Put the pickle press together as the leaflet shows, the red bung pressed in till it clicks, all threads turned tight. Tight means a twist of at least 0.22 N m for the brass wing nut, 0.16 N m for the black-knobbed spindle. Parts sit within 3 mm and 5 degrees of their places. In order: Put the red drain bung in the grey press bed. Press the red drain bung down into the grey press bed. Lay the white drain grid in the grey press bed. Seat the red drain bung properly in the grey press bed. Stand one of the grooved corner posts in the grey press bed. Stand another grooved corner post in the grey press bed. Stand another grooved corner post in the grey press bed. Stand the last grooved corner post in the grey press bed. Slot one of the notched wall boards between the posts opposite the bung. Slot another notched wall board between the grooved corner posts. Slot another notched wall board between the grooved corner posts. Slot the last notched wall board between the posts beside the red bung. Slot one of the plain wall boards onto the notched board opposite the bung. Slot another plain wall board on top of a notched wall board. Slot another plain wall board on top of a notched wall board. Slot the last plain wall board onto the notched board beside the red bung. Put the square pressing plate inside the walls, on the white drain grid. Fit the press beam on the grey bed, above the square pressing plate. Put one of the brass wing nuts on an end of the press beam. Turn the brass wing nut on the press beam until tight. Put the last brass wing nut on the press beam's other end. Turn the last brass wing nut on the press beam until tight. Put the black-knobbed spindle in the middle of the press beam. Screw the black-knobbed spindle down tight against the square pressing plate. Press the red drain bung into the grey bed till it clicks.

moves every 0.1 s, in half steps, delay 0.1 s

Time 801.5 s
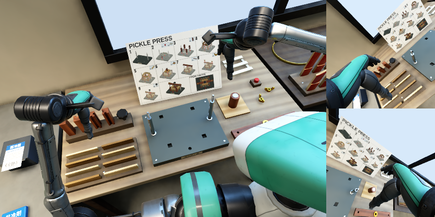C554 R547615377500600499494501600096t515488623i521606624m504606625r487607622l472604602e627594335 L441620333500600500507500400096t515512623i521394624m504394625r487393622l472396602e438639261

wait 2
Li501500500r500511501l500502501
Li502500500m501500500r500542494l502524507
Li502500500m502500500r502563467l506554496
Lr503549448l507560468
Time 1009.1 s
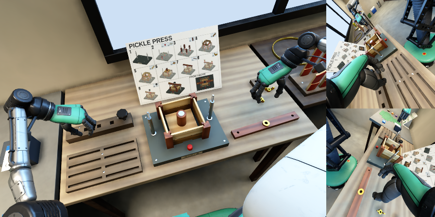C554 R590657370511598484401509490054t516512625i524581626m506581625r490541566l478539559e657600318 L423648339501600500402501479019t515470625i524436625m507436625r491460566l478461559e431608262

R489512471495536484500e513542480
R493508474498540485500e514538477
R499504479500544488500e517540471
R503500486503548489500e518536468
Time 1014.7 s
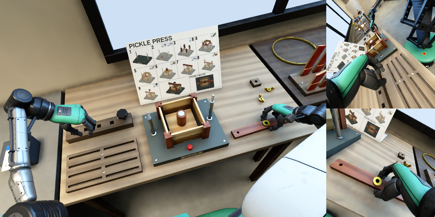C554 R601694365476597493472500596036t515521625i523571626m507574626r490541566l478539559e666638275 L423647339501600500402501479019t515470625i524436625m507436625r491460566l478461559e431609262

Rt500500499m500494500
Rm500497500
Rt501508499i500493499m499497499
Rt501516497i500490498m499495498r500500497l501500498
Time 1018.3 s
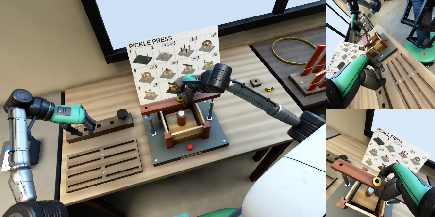C554 R511646367473596493475500597031t516523624i524569626m506569625r490543556l478541551e603640325 L423647339501600500402501479019t515470625i524436625m507436625r491460566l478461559e431608262

R500516500
hold
R500504500
hold
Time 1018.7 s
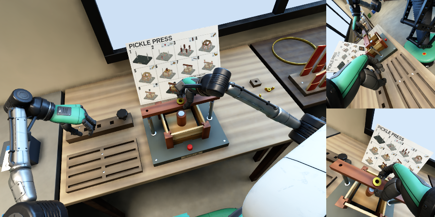C554 R511649367473596493475500597031t515523624i524568625m506569625r490543556l478541551e603641324 L423647339501600500402501479019t515470625i524436625m507436625r491460566l478461559e431608262

hold
hold
R500512500
R500526500
R502532499
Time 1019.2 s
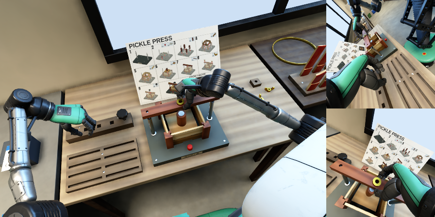C554 R511651367473596493475500597031t515523624i524568625m506569625r490543556l478541551e604641323 L423647339501600500402501479019t515470625i524436625m507436625r491460566l478461559e431608262

R502526499
R500518500
R500512500
R500506500
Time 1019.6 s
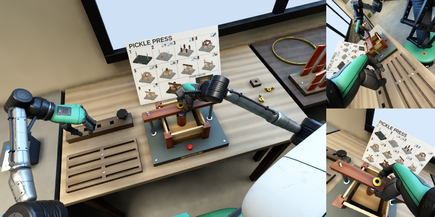C554 R511656367473596493475500597031t515523624i524568625m506569625r490543556l478541551e605644322 L423647339501600500402501479019t515470625i524436625m507436625r491460566l478461559e431608262

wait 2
Rt500514497i499492498m500495498
R500502500t500505499i500497499m500498499
R500500500t500499500i500501500m500501500
R500498500t500499500i500501500m500501500
R500488500t500499500i500502500m500502500
R502476499t500498500i500502500m500502500e499486510
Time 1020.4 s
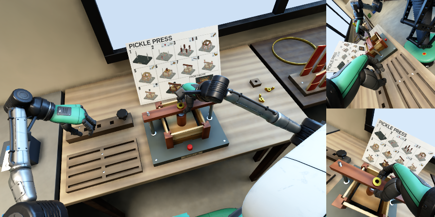C554 R511656367473596493475500597034t515521624i524570625m507570625r490543556l478541551e605644321 L423647339501600500402501479019t515470625i524436625m507436625r491460566l478461559e431608262

R502468499t500495500i500506500m500506500r500499501l500499501
R500470500t500493500i500508500m500508500r500499502l500499504
R499482498t500496500r500498506l500499503
R500492500r500499504l501499506
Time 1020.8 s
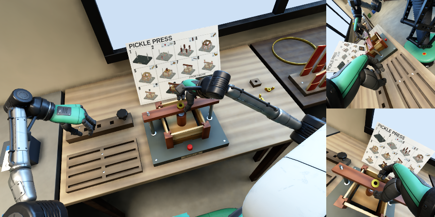C554 R511651367473596493475500597045t515516624i524576625m507576625r490542557l478541553e604641323 L423647339501600500402501479019t515470625i524436625m507436625r491460566l478461559e431608262

Rr500497504l501499504
Rr500498503l501499504
R503500501t500504500i500497500m500497500r500500504
R515498512499502498500t500505500i500495500m500495500r500501503
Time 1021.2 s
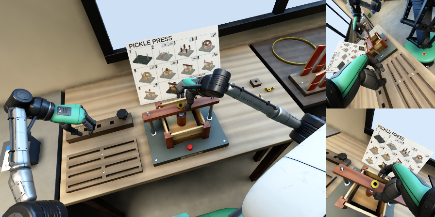C554 R511650367473596493475500597050t515514624i524579625m507579625r490539563l479539558e604641324 L423647339501600500402501479019t515470625i524436625m507436625r491460566l478461559e431608262

R531494528501502497500t500505500i500495500r500501502
R554490549501504494500t500504500i500495500m500495500
R574488567501506494500t500504500
R593488579502506492500t500502500m500499500
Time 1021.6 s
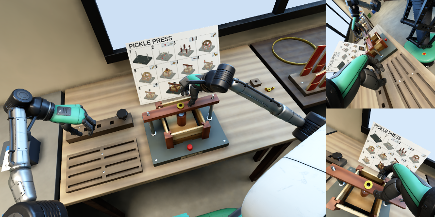C554 R517649372475597494477500597039t515520624i524573625m507574625r490540566l479539559e607640324 L423647339501600500402501479019t515470625i524436625m507436625r491460566l478461559e431608262

R604488581502506492500t500508499i499496499m500497499r500500498l500500499
R614492578502508492500t500501500i500499500m500499500r500500501l500501500e561478504
R618498570502508492500t500506499i499496500m500496500r500500499l500500499e564480501
R623502563503508489500t499497501i500501501m500501501r500500501l500500501e564482493
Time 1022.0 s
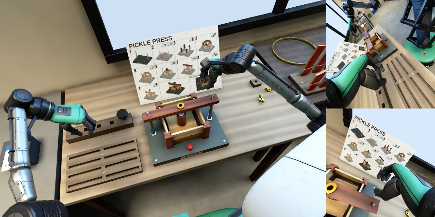C554 R538647389480598496481501598030t516525624i524569625m507570625r490540565l479539559e618636326 L423647339501600500402501479019t515470625i524436625m507436625r491460566l478461559e431608262

R625508554503508489500i500502500e563486487
R628510548503510489500t500497500e565488483
R629516542501510490500i500501500e565490479
R631518537501508490500
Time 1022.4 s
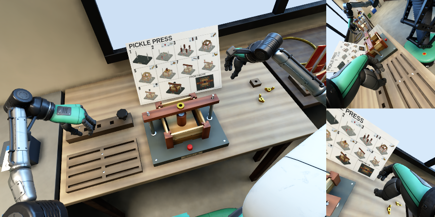C554 R564648401487599498487500599033t515523625i524571625m507571626r490540566l478539560e632633324 L423647339501600500402501479019t515470625i524436625m507436625r491460566l478461559e431608262

R632520531501508490500
R633524529501508490500
R629526526501508490500
R619542525502508492500
